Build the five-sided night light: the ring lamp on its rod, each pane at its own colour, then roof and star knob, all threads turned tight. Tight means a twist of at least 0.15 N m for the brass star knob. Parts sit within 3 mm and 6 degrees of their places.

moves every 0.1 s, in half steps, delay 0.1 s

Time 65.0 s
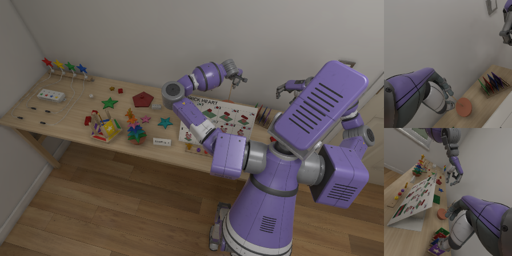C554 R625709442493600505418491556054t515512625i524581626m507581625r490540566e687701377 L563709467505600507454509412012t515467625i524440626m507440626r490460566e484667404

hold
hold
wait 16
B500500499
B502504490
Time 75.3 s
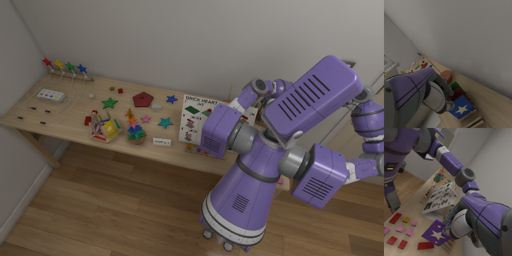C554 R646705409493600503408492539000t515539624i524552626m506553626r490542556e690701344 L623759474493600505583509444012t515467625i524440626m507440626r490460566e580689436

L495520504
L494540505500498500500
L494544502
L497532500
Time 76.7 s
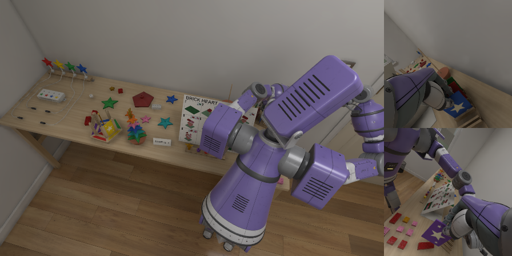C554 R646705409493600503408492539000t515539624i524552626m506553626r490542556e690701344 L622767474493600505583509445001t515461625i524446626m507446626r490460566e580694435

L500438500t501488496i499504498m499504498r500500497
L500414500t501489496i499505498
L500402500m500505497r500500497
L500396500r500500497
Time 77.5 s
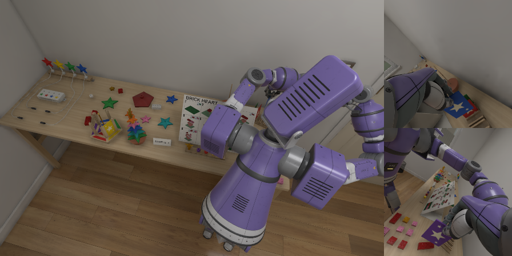C554 R646705409493600503408492539000t515539624i524552626m506553626r490542556e690701344 L621734474493600505582509443000t515460624i524446625m507446625r490459560e574675440

L480420500498530501500r500499497e451430508
L478432502497536500500e443442512
L480438503499536498500e444442506
L478440504499536498500r500499499e443436499
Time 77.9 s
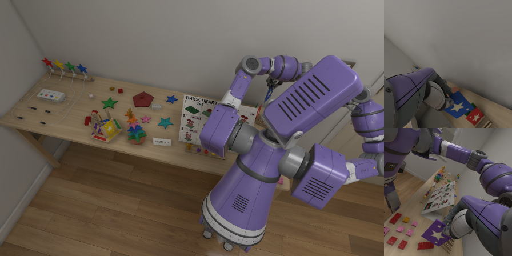C554 R646705409493600503408492539000t515539624i524552626m506553626r490542556e690701344 L617714475495600506566508425000t515460624i524446625m506446625r490458557e562657442

L478440502498536501500
L478434502498536501500
L478440502497536500500
L477440503499536498500
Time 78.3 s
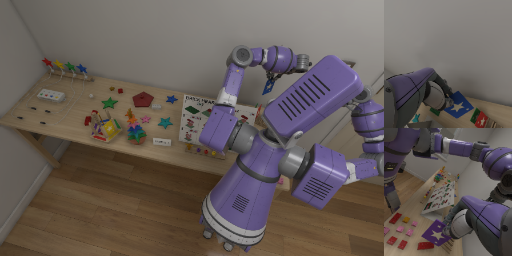C554 R646705409493600503408492539000t515539624i524552626m506553626r490542556e690701344 L614703475496600506547508412000t515460624i524446625m506446625r490458556e553649442

L478440502499534498500
L481442502500532500500
L482446504500530500500
L486458501499524498500
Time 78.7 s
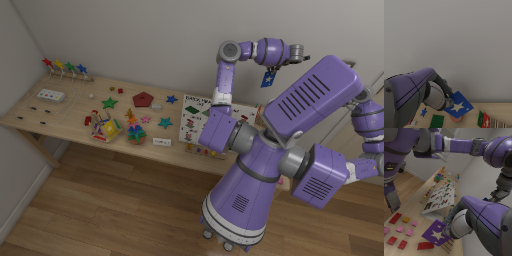C554 R646705409493600503408492539000t515539624i524552626m506553626r490542556e690701344 L609691475498600506524507403000t515460624i524446625m506446625r490458556e540644442

L490472500499516498500
L494486499500510500500
L498494501
hold
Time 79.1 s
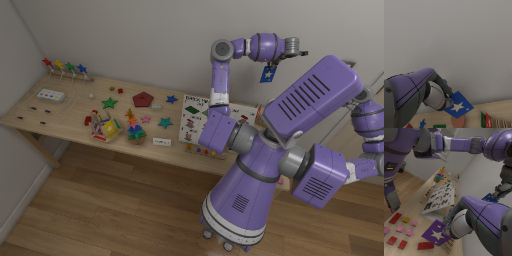C554 R646705409493600503408492539000t515539624i524552626m506553626r490542556e690701344 L607684475500600506510507401000t515460624i524446625m506446625r490458556e534643441

hold
L500500500
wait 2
B499501500
B498502501
B497505501
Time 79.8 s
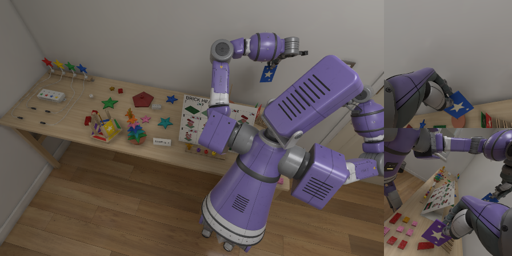C554 R646705409493600503408492539000t515539624i524552626m506553626r490542556e689701344 L607684476499600506510506401000t515460624i524446625m506446625r490458556e533643441

B497507501
B495509501
B494511502
B493513502
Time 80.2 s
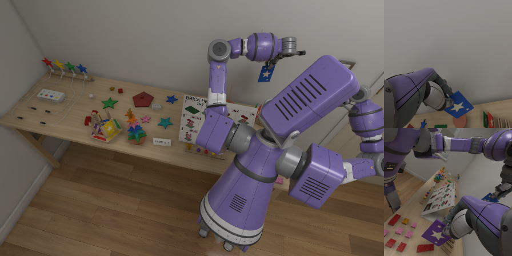C554 R642705410493600503408492539000t515539624i524552626m506553626r490542556e685701345 L603684476499600506510506401000t515460624i524446625m506446625r490458556e529643441

B492515502
B490516503
B489518503
B488520503
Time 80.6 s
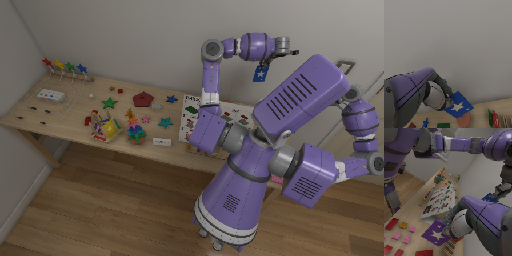C554 R635705410493600503408492538000t515539624i524552626m506553626r490542556e680701346 L596684476499600506511506401000t515460624i524446625m506446625r490458556e523643441

B488523504
Rt500511496i499495498m499493496r500501499 B487524504
B486525504
B484526504
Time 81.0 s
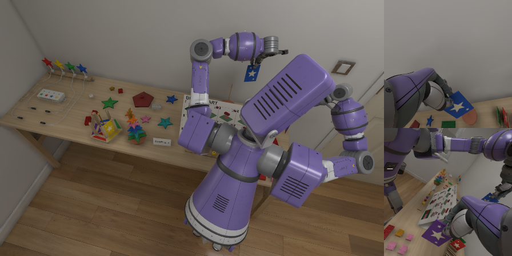C554 R624705411493600502407492537000t515539624i524552626m506553625r490542556e669701347 L583684477499600506512506401000t515460624i524446625m506446625r490458556e511643441

L499498498500502500500 B484528505
Lt500490497i498506498r500499500 B483530505
B482531505
B481533505
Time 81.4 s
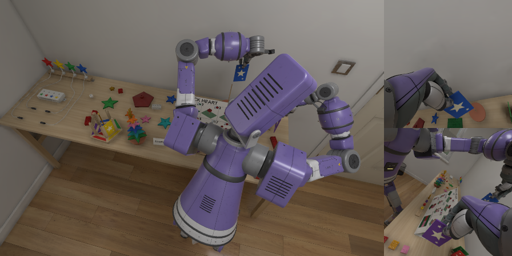C554 R607705412493600502407492536000t515539624i524552626m506553625r490543555e651701349 L566684477499600506513506401000t515460624i524447625m506446625r490457556e492643440

B481534506
B480535506
B479536506
B479537506
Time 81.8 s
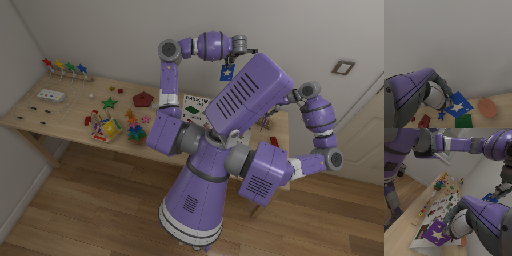C554 R592705413493600502406492534000t515539624i524552626m506553625r490543555e639701350 L549684477499600506514506401000t514460624i523447625m506446625r490457556e478643439

B478539506
B478539506
B477540507
B477540507
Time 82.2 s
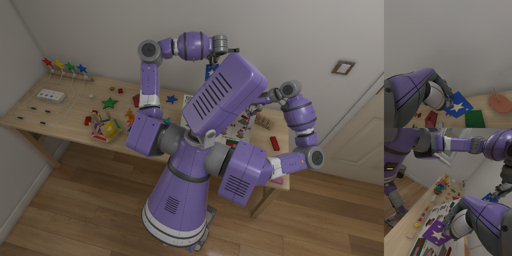C554 R572705413492600502406492533000t515539624i524552626m506553625r490543555e620701352 L529684477499600506516506401000t514460624i523447625m506446625r490457556e458643438

B477541507
B476542506
B476542507
Rt501512496m500494497 B475542507
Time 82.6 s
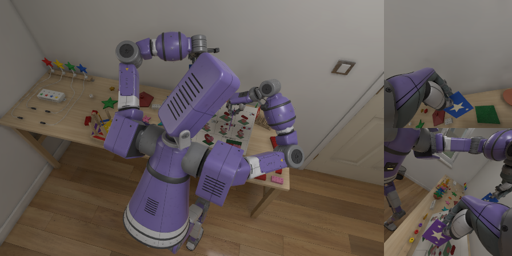C554 R551705414492600502405492531000t515539624i524552626m506553625r490543555e600701353 L506684477499600506518506402000t514460624i523447625m506446625r490457556e436643436

B476542507
B476542507
B476542507
B475543507
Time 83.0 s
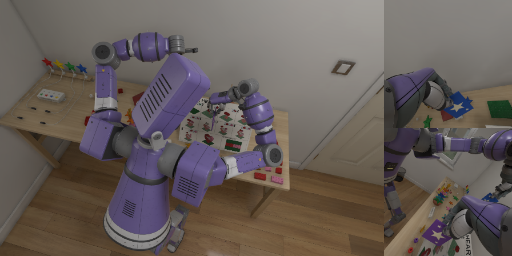C554 R529705413493600502405492529000t515539624i524552626m507553625r490543555e579701354 L483684475499600506520506402000t514460624i523447625m506446625r490457556e414643433

B476542507
B476542507
B477541506
B477541506
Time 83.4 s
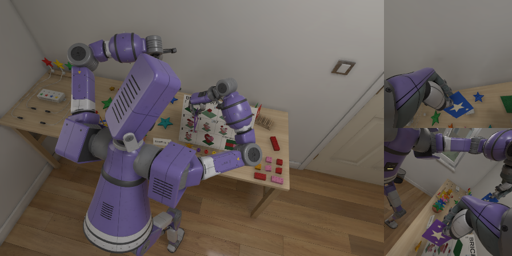C554 R504705413492600502404492527000t515539624i524552626m507553625r490543555e553701354 L456684474499600506522506403000t514460624i523447625m506446625r490457556e386643430

B477540507
B477539507
B478538506
B478538506
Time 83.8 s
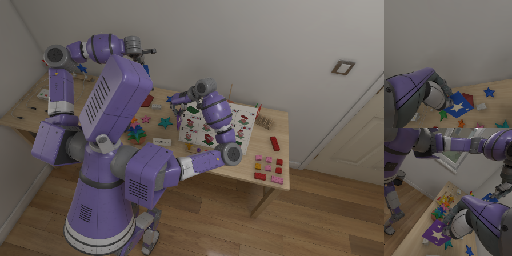C554 R486705412493600502403492525000t515539624i524552626m507553625r490543555e539701354 L437684472499600506524506403000t514460624i523447625m506446625r490457556e370643427

B479537506
B480536506
B480535506
B481534505
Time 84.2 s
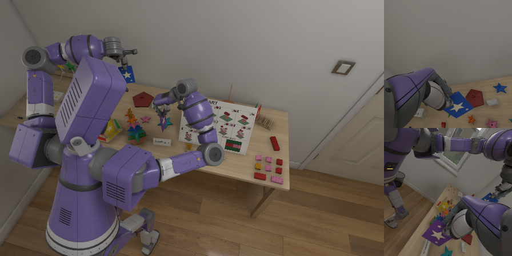C554 R467705411492600501403492523000t515539624i524552626m507553625r490543555e520701354 L417684470499600506525506404000t514460624i523447625m506446625r490457556e351643424

B481532505
B482531505
B483529505
B484528505
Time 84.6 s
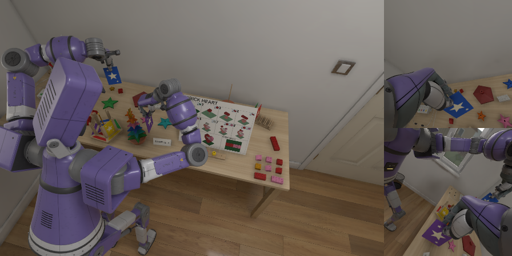C554 R448705409492600501403492522000t515539624i524552626m507553625r490543555e501701353 L397684467498600506527506404000t514460624i523447625m506446625r490457556e330643420

B486526504
B486525504
B487523504
B488521503
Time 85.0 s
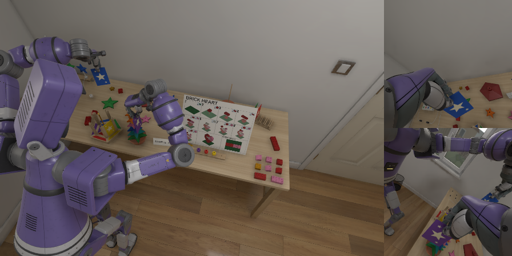C554 R434705408492600501402492521000t515539624i524552626m507553625r490543555e488701352 L383684465498600506528506404000t514460624i523447625m506446625r490457556e316643417

B489519503
B490517503
B491515503
B492514502
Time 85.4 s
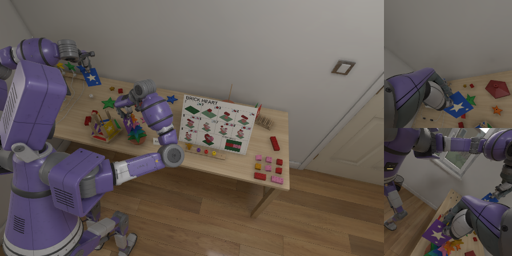C554 R425705407492600501402492520000t515539624i524552626m507553625r490543555e481701352 L374684464498600506529506405000t514460624i523447625m506446625r490457556e309643416

B494512502
B495510502
Rt502512496i498494498m499494498 B495508501
B496506501
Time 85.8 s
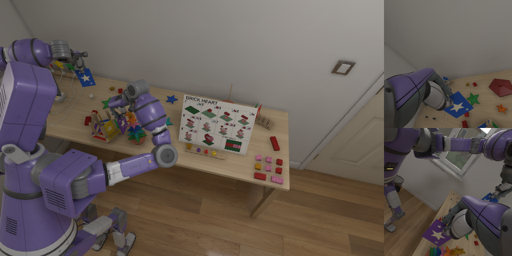C554 R419705406492600501402492519000t515539624i524552626m507553625r490543555e475701352 L367684463498600506530506405000t514460624i523447625m506446625r490457556e303643414

B498504500
hold
hold
hold
